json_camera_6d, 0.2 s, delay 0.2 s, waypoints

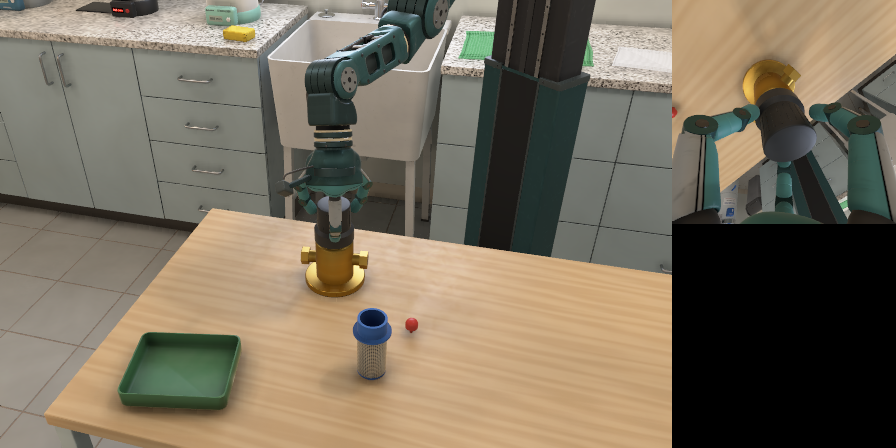R -4 -14 1107, 0 64 77, -5 -76 64, 67, tips 0 -41 152, 37 21 152, -36 21 152. Base. Camera 1603, -1 -83 -55
{"arm": {"position": [-0.004, -0.014, 1.107], "rotation": [-0.999, 0.035, -0.029, -0.045, -0.764, 0.643], "gripper": 0.067, "thumb": [0.000, -0.041, 0.152], "index": [0.037, 0.021, 0.152], "middle": [-0.036, 0.021, 0.152]}, "base": [0.000, 0.000, 0.000]}

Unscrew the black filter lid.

{"arm": {"position": [-0.004, -0.015, 1.106], "rotation": [-0.996, 0.060, -0.068, -0.090, -0.762, 0.641], "gripper": 0.055, "thumb": [0.000, -0.034, 0.152], "index": [0.030, 0.017, 0.152], "middle": [-0.031, 0.018, 0.152]}, "base": [0.000, 0.000, -0.001]}
